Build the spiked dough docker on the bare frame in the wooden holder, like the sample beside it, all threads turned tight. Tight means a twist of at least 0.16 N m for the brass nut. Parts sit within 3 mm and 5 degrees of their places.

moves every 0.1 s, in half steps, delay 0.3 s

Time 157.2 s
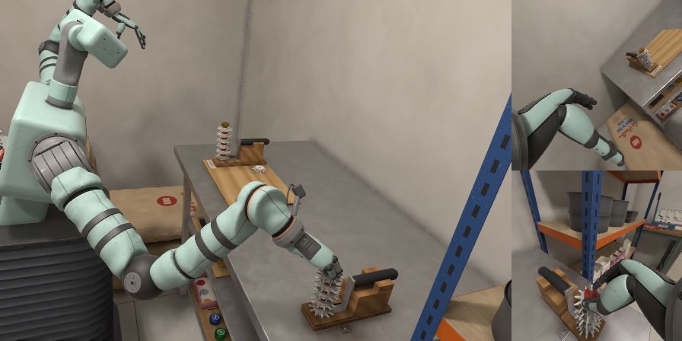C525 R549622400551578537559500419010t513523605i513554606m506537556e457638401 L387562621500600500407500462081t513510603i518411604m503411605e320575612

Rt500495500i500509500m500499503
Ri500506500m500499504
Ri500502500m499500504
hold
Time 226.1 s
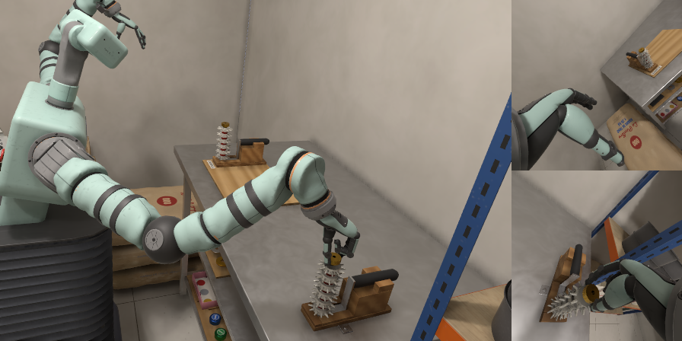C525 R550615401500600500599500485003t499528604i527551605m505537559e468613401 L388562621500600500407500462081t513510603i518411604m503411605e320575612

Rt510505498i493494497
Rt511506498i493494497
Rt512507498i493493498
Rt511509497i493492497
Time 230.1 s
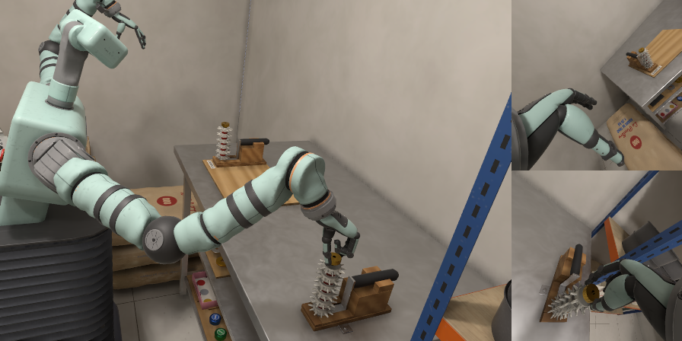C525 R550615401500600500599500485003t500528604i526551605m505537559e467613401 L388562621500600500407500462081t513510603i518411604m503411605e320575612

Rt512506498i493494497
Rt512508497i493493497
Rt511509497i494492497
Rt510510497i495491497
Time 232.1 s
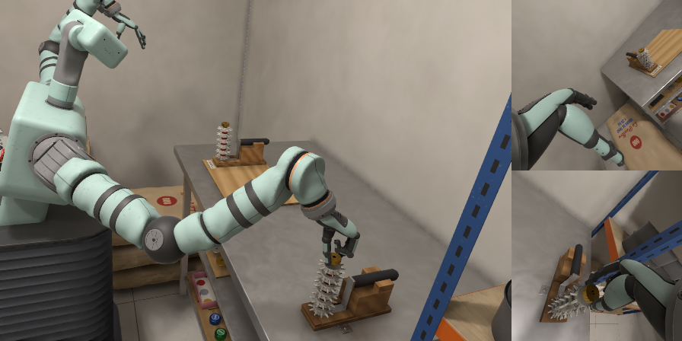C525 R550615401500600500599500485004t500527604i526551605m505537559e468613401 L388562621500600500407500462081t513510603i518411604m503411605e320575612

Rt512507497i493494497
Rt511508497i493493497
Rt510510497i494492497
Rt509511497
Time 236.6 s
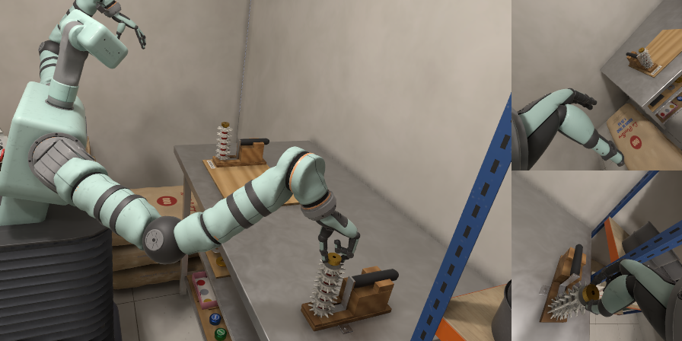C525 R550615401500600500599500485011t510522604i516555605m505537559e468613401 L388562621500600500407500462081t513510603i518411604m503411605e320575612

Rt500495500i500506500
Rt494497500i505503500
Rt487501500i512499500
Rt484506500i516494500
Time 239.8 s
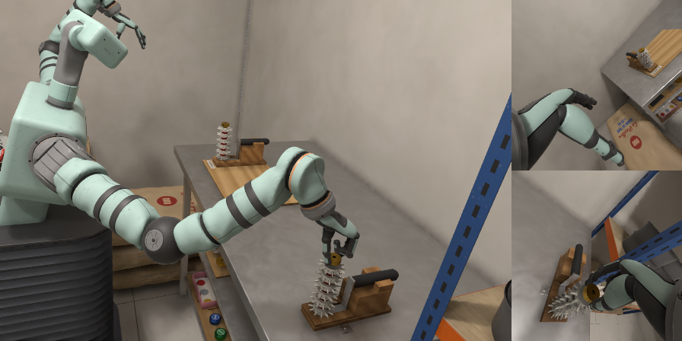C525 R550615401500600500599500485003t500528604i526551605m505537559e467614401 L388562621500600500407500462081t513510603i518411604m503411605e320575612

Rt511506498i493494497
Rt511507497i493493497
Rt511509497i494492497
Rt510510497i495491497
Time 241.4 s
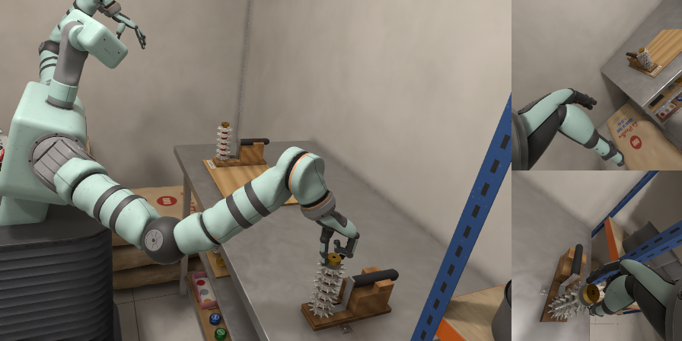C525 R550615401500600500599500485008t497524604i528554605m505537559e467614401 L388562621500600500407500462081t513510603i518411604m503411605e320575612

Ri495493498
Rt510505499i494494497
Rt510505498i493494497
Rt511506498i493494497
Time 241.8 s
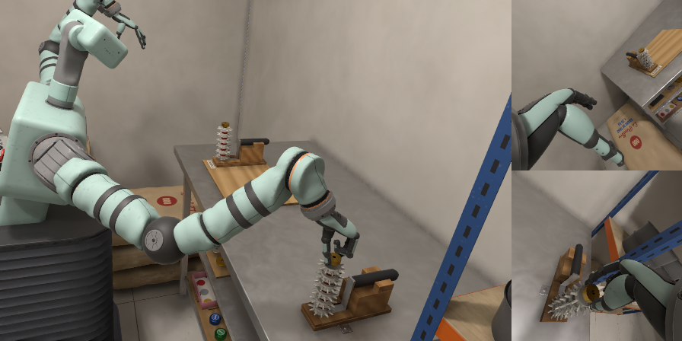C525 R550615401500600500599500485004t501528605i526551605m505537559e467614401 L388562621500600500407500462081t513510603i518411604m503411605e320575612

Rt511507497i492493497
Rt511508497i493492497
Rt511509497i494491497
hold
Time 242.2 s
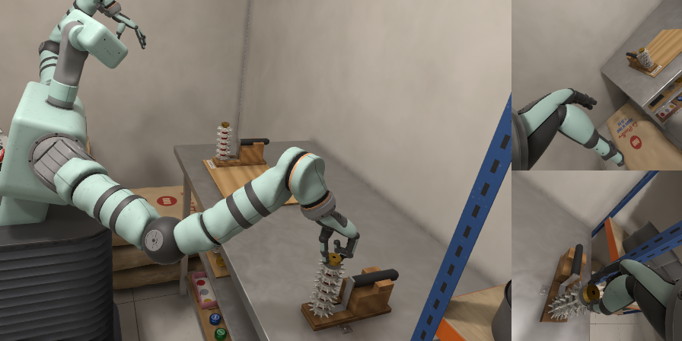C525 R550615401500600500599500485009t506524604i520555605m505537559e467614401 L388562621500600500407500462081t513510603i518411604m503411605e320575612

Rt504499500i497502500
Rt502496500i498505500
Rt500495500i499506500
Rt495496500i504504500
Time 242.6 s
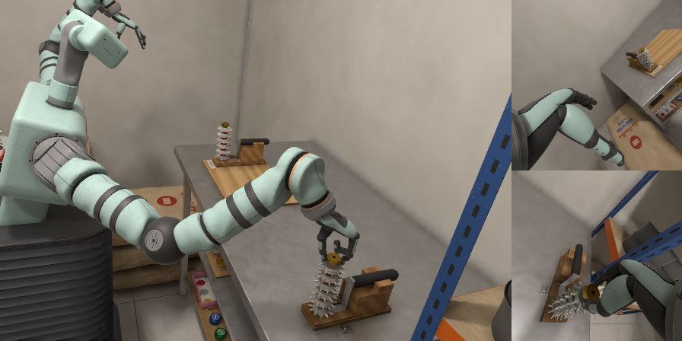C525 R550615401500600500599500485012t514522604i513556605m505537559e467614401 L388562621500600500407500462081t513510603i518411604m503411605e320575612

Rt488500500i511500500
Rt484505500i516495500
Rt485508500i513493500
Rt494509500i506491500
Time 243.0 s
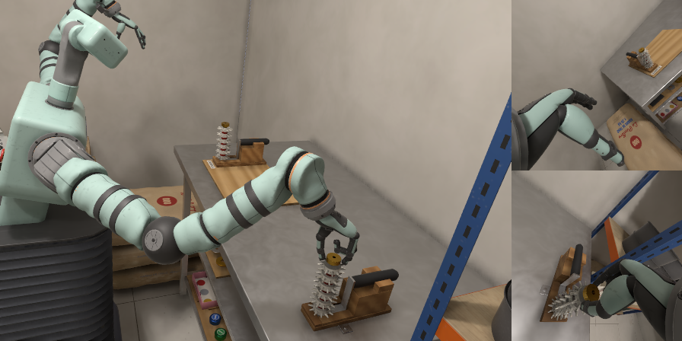C525 R550615401500600500599500485019t510517604i517562605m505537559e467614401 L388562621500600500407500462081t513510603i518411604m503411605e320575612

Rt502511500i498490499
Rt509512499i494488497
Rt510507500i494491498
hold
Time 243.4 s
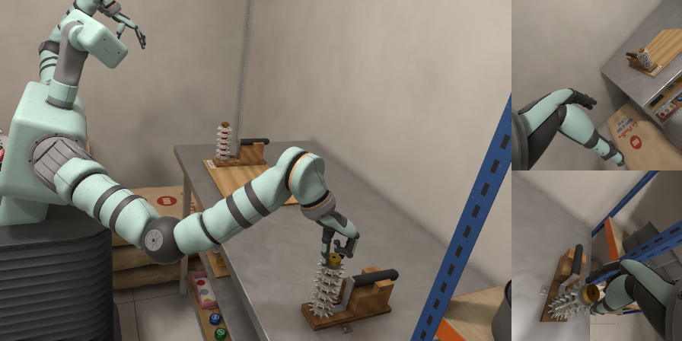C525 R550615401500600500599500485005t498526605i528552605m505537559e467614401 L388562621500600500407500462081t513510603i518411604m503411605e320575612

Rt509505499i494493498
Rt510505498i494494497
Rt511506498i493494497
Rt511507497i492494496
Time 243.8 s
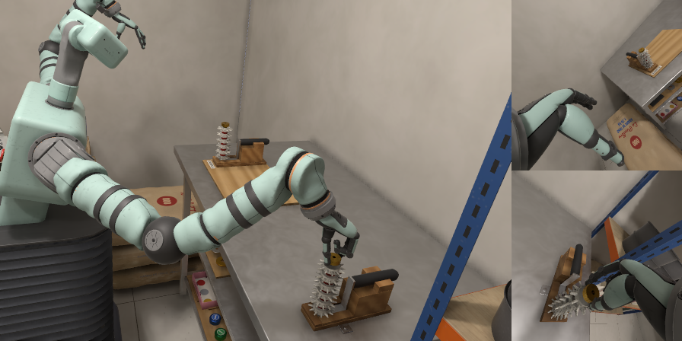C525 R550615401500600500599500485004t501527605i526551606m505537559e467614401 L388562621500600500407500462081t513510603i518411604m503411605e320575612

Rt511508497
Rt511509497i494492497
Ri496491498
Rt505499500i496501500
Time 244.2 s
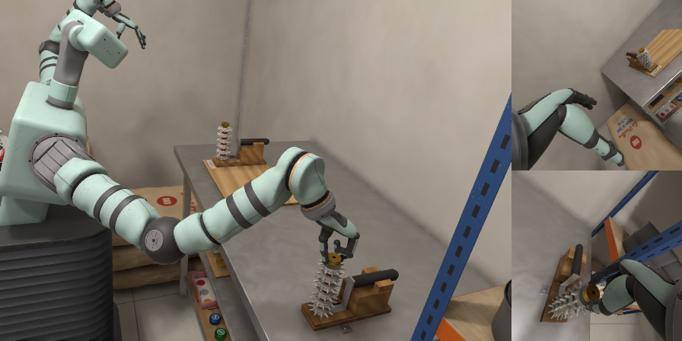C525 R550615401500600500599500485010t507523604i518555605m505537559e467614401 L388562621500600500407500462081t513510603i518411604m503411605e320575612

Rt503496500i497503500
Rt502494500i498505500
Rt498496500i501504500
Rt491499500i508502500
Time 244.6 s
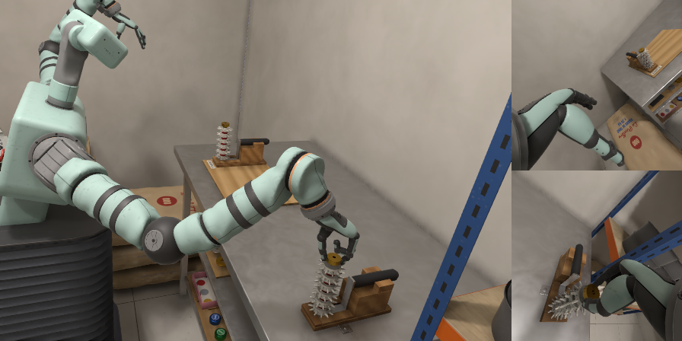C525 R550615401500600500599500485013t514522604i513557605m505537559e467614401 L388562621500600500407500462081t513510603i518411604m503411605e320575612

Rt485503500i514497500
Rt484507500i515493500
Rt490508500i509492500
Rt499510500i502491499
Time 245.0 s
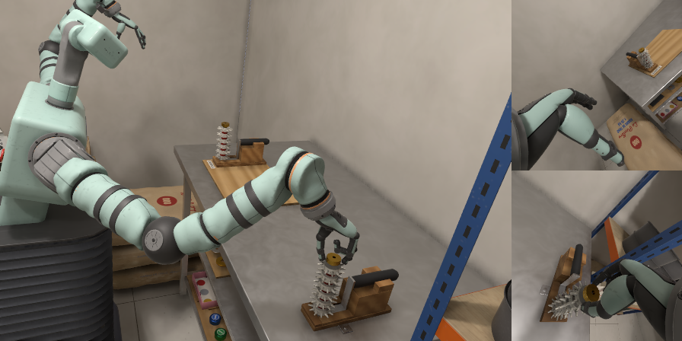C525 R550615401500600500599500485018t507518604i520561605m505537559e467614401 L388562621500600500407500462081t513510603i518411604m503411605e320575612

Rt506512499i495489498
Rt509512499i493489497
Rt509506499i495493498
Ri495493498
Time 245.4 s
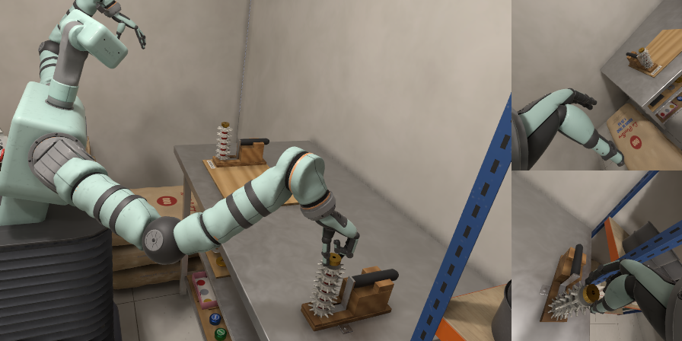C525 R550615401500600500599500485005t498526605i528552605m505537559e467614401 L388562621500600500407500462081t513510603i518411604m503411605e320575612

Rt509505499i494494498
Rt510505498i493494497
Rt511506498i493494497
Rt512507498i493493497
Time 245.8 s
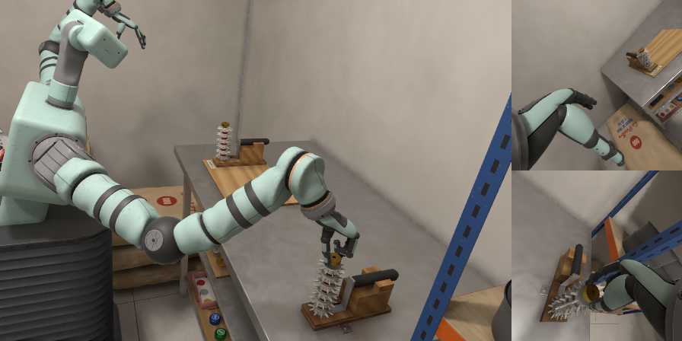C525 R550615401500600500599500485005t501527604i525552605m505537559e467614401 L388562621500600500407500462081t513510603i518411604m503411605e320575612

Rt512508497i494492497
Ri495491497
Rt508511497
Rt503498500i497503500
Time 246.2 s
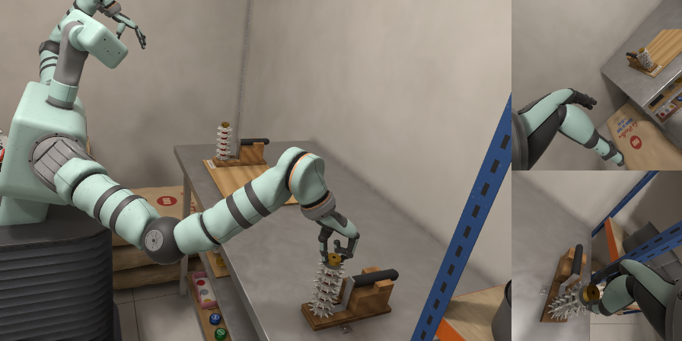C525 R550615401500600500599500485011t509522605i517555605m505537559e467614401 L388562621500600500407500462081t513510603i518411604m503411605e320575612

Rt502495500i498506500
Rt500495500i500506500
Rt494497500i505503500
Rt487501500i512498500
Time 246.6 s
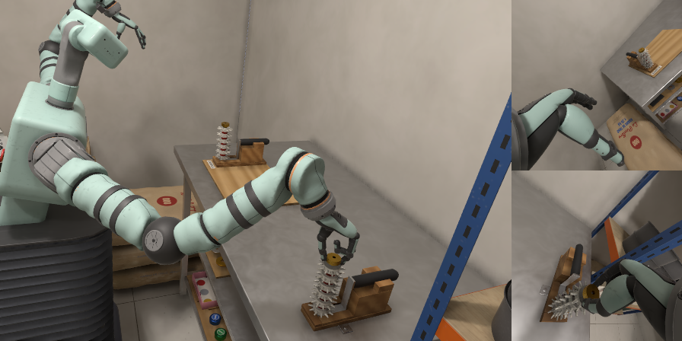C525 R550615401500600500599500485015t514520604i512558605m505537559e467614401 L388562621500600500407500462081t513510603i518411604m503411605e320575612

Rt483506500i515494500
Rt487508500i511492500
Rt495509500i504492500
Rt504511499i497490498
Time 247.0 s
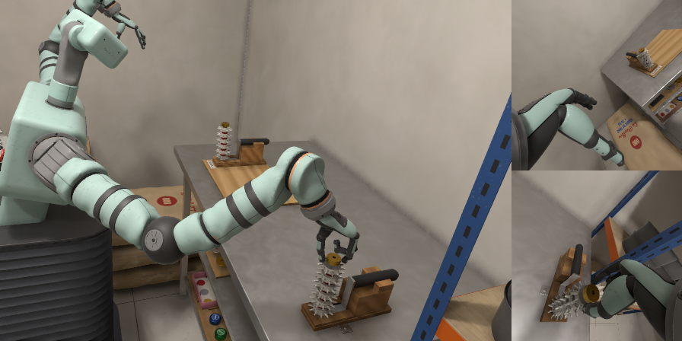C525 R550615401500600500599500485017t503519605i523559605m505537559e467614401 L388562621500600500407500462081t513510603i518411604m503411605e320575612

Rt509512499i494488498
Rt510507500i495492498
Ri495493498
Rt509505499i494493497
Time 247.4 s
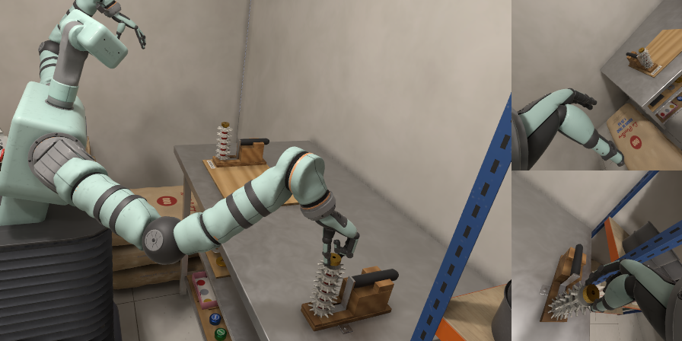C525 R550615401500600500599500485003t499528604i527551605m505537559e467614401 L388562621500600500407500462081t513510603i518411604m503411605e320575612

Rt510505498i494494497
Rt511506498i493494497
Rt511507497i493493497
Rt511508497i493493497
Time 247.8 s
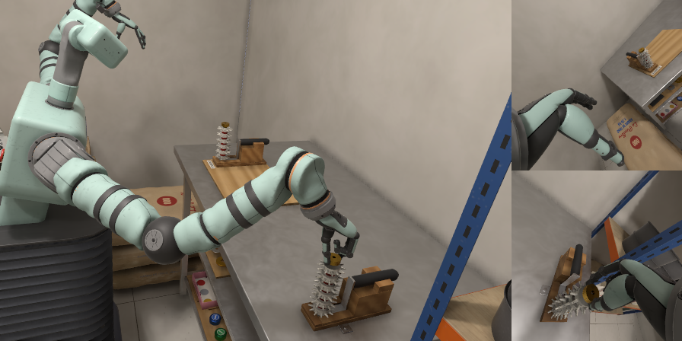C525 R550615401500600500599500485006t502526605i524552605m505537559e467614401 L388562621500600500407500462081t513510603i518411604m503411605e320575612

Rt511509497i495491497
Ri496491497
Rt505499500i497502500
Rt502496500i497505500
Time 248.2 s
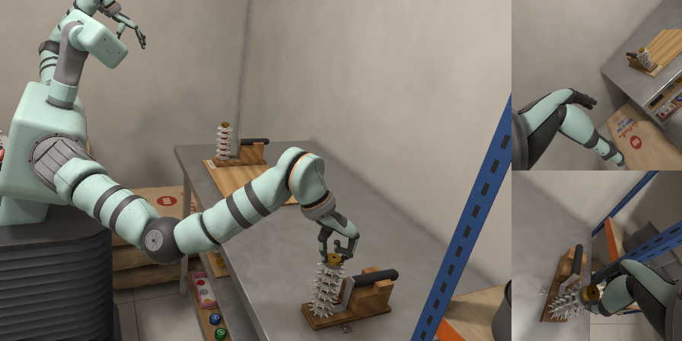C525 R550615401500600500599500485011t510522604i516556605m505537559e467614401 L388562621500600500407500462081t513510603i518411604m503411605e320575612

Rt501495500i499506500
R498498500t497496500i503504500
Rt490499500i510500500
Rt485504500i515495500
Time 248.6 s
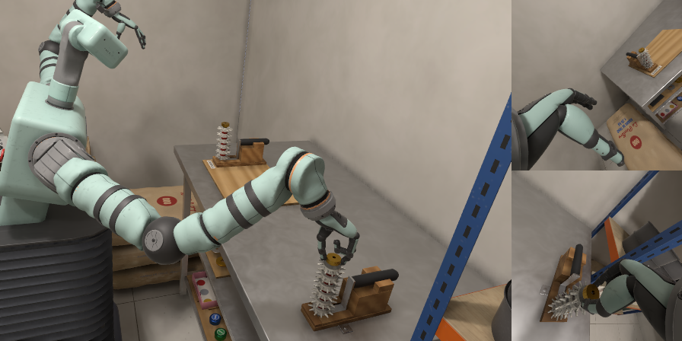C525 R550615401500600500599500485017t514519604i512560605m505537559e467614401 L388562621500600500407500462081t513510603i518411604m503411605e320575612

Rt484508500i514493500
Rt491509500i507492500
Rt501510499i500490499
Rt508512499i494488498
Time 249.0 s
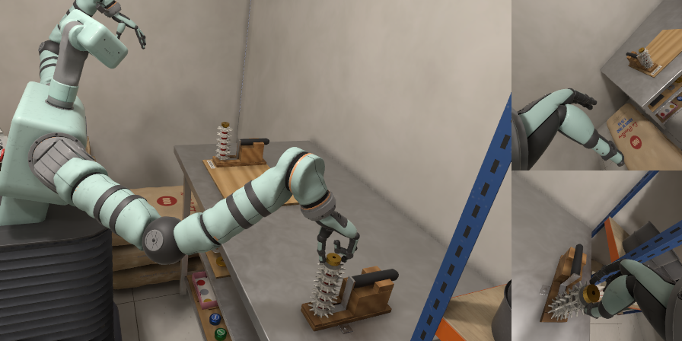C525 R550615401500600500599500485015t500520605i526558605m505537559e467614401 L388562621500600500407500462081t513510603i518411604m503411605e320575612

Rt509511499i493489497
Rt509506500i495493498
Rt509505499i495494497
Rt510505499i494494497
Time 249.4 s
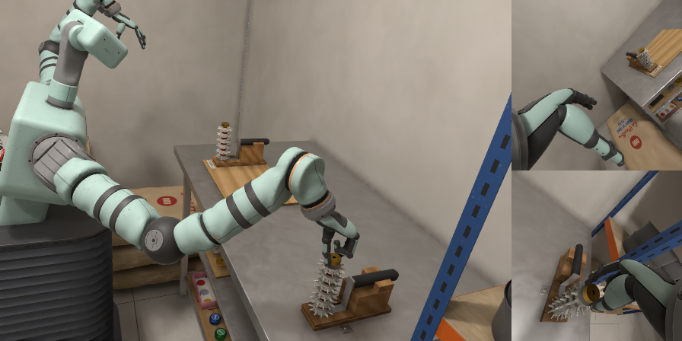C525 R550615401500600500599500485003t500528605i526550605m505537559e467614401 L388562621500600500407500462081t513510603i518411604m503411605e320575612

Rt511505498i493494497
Rt511506498i492494497
Rt512507497i493493497
Rt511509497i494492497
Rt510510497i496491497
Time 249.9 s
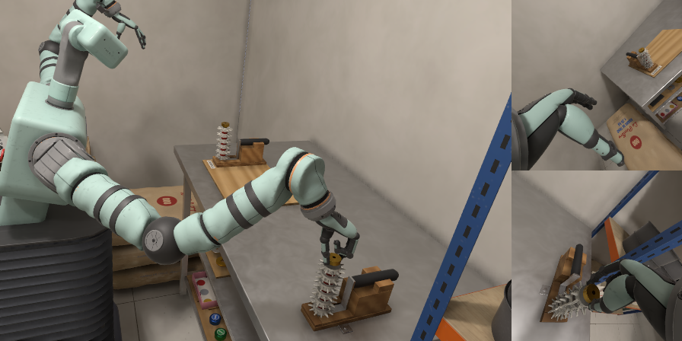C525 R550615401500600500599500485008t504525604i522553605m505537559e467614401 L388562621500600500407500462081t513510603i518411604m503411605e320575612

hold
Rt503497500i497503500
Rt502495500i498506500
Rt499495500i500506500
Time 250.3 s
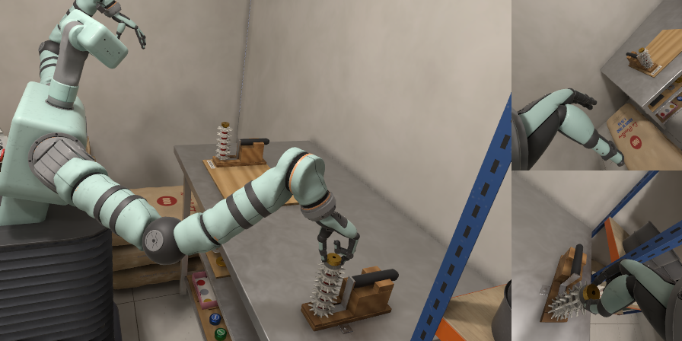C525 R550615401500600500599500485012t512522604i514556605m505537559e467614401 L388562621500600500407500462081t513510603i518411604m503411605e320575612

Rt493497500i507503500
Rt486502500i513498500
Rt483507500i515493500
Rt488509500i510492500
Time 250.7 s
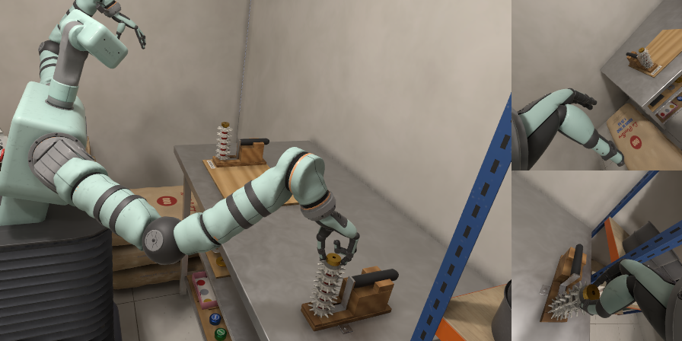C525 R550615401500600500599500485019t514518604i513561605m505537559e467614401 L388562621500600500407500462081t513510603i518411604m503411605e320575612

Rt497510500i503491500
Rt505511499i496489498
Rt509512498i493488497
Rt509506500i494492498
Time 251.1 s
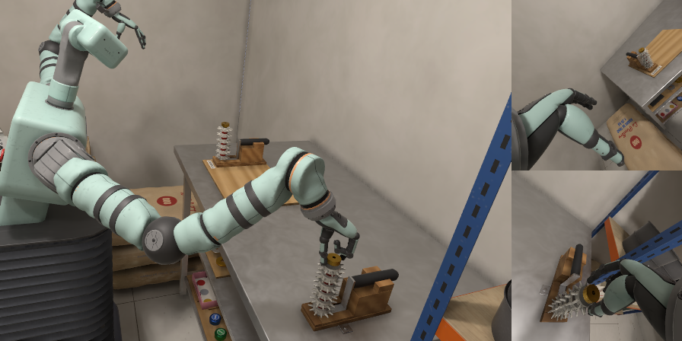C525 R550615401500600500599500485010t497523605i528555605m505537559e467614401 L388562621500600500407500462081t513510603i518411604m503411605e320575612

Rt509505500i495493498
hold
Rt509506499i496494498
Ri495494497
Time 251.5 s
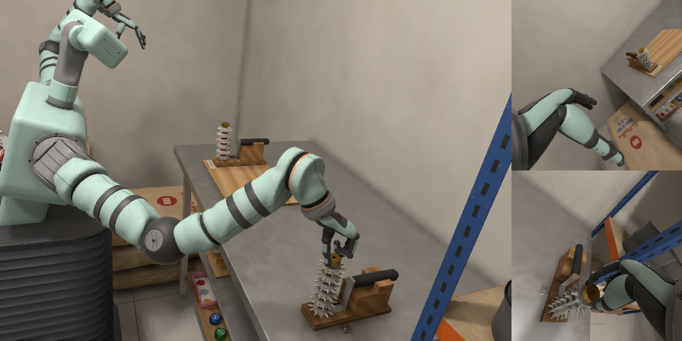C525 R550615401500600500599500485004t500527605i526551605m505537559e467614401 L388562621500600500407500462081t513510603i518411604m503411605e320575612

Rt509507498i494494497
Rt509507498
Rt509507498i495493497
hold
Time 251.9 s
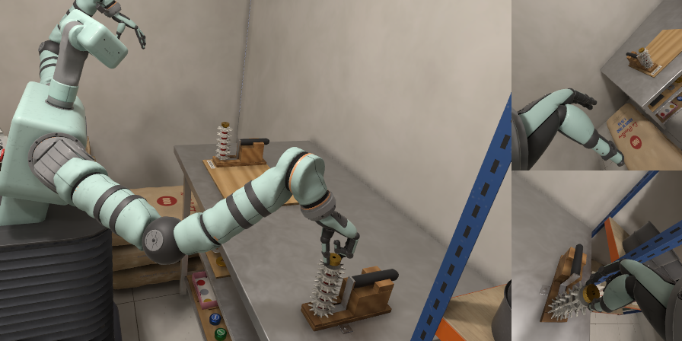C525 R550615401500600500599500485006t502526605i524552605m505537559e467614401 L388562621500600500407500462081t513510603i518411604m503411605e320575612

Rt501498500i500502500
Rt498496500i502505500
Rt498496500
Rt496498500i504502500
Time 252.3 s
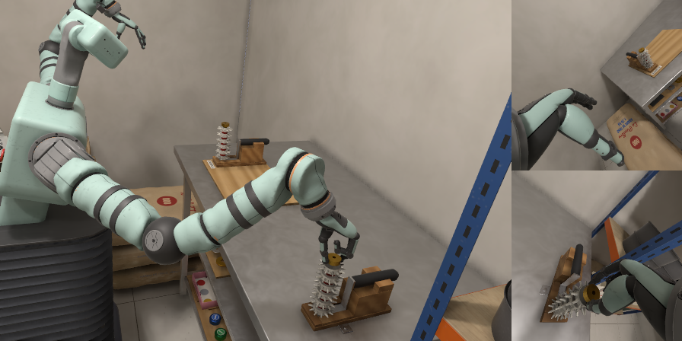C525 R550615401500600500599500485010t506523604i520555605m505537559e467614401 L388562621500600500407500462081t513510603i518411604m503411605e320575612

Rt494501500i506499500
Rt492504500i507496500
Rt493505500i505496500
Rt499507500i501494500
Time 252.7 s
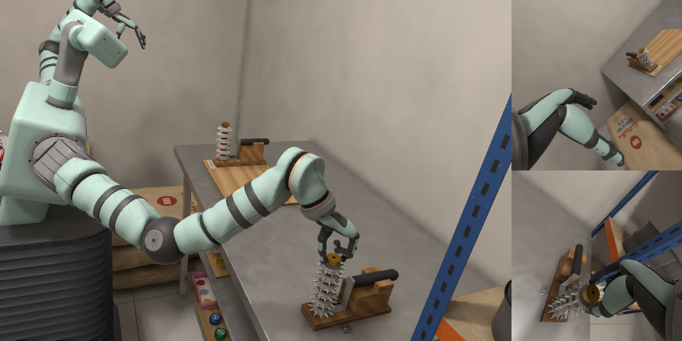C525 R550615401500600500599500485015t503520604i523559605m505537559e467614401 L388562621500600500407500462081t513510603i518411604m503411605e320575612

Rt505509500i496491499
Rt509511499i493489498
Rt510507500
hold
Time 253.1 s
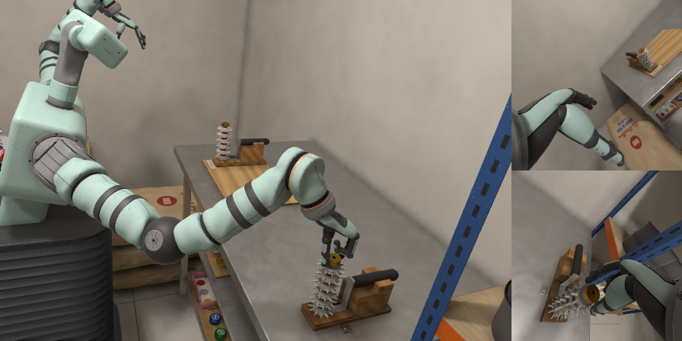C525 R550615401500600500599500485007t496525605i529553605m505537559e467614401 L388562621500600500407500462081t513510603i518411604m503411605e320575612

hold
hold
hold
Rt507506499i495493497
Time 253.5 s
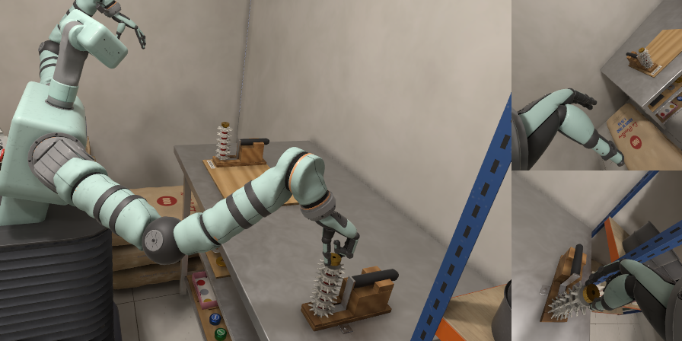C525 R550615401500600500599500485004t501527605i526551605m505537559e467614401 L388562621500600500407500462081t513510603i518411604m503411605e320575612

hold
Rt508506499
Ri496493498
Rt505509498i497492497
